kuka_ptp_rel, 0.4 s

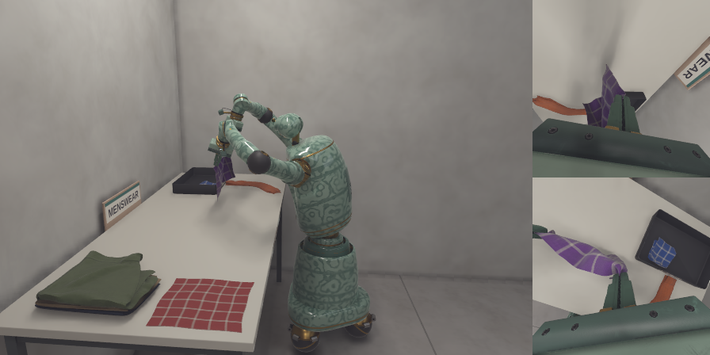R joints 155 5 -88 77 -108 120 -8, 527 29 1105, 35 3 -94, 62 -76 21, 2. L joints 152 62 -98 113 141 -90 -4, 537 219 1029, 38 -40 -84, 93 17 34, 2. Torso joints 119. Base. Camera 18 2002 1436, 15 -96 -25, -99 -15 0

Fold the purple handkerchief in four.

R: PTP_REL {A1 -0.25, A2 0.93, A3 -0.07, A4 3.82, A5 0.59, A6 -1.07, A7 -5.87}
R: GRIP(0.7)
L: PTP_REL {A1 0.67, A2 -1.70, A3 6.98, A4 -1.20, A5 7.58, A6 -16.81, A7 7.00}
L: GRIP(0.0)
